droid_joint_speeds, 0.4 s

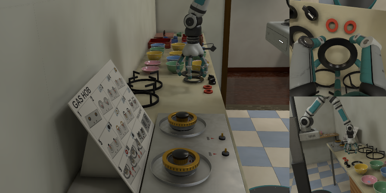R joints 25 39 117 0 24 -66, 471 -193 90, 0 0 -100, 76 65 0, 107, tips 0 -62 147, 58 -19 147, 36 49 147, -36 49 147, -58 -19 147. Torso joints 840. Base. Camera 505 1265 521, 13 -93 -35, -99 -13 -4

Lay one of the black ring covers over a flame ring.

[-0.54, -0.09, 0.20, 0.01, -0.11, 0.53, 0.42, 0.000, 0.000, 0.000, 0.000, 0.000, 0.000, 0.000, 0.000, 0.000, 0.000, 0.000, 0.000, 0.000, 0.000, 0.000, 0.000, 0.000, 0.000, 0.000]
